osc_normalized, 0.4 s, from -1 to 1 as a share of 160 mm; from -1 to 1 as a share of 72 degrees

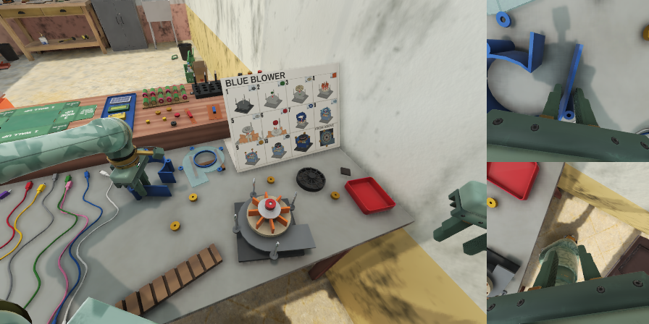R 390 -320 175, 0 0 -100, -30 -95 0, 34. L 416 411 45, 0 0 -100, -97 -25 0, 22. Base. Head 15 46. Camera 155 21 525, 67 18 -72, 26 -97 0

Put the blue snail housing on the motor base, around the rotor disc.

[0.000, 0.000, 0.000, 0.000, 0.000, 0.000, 0.38, 0.003, 0.000, -0.038, 0.000, 0.000, 0.000, 0.59, 0.000, 0.000, 0.000, 0.000, 0.000]
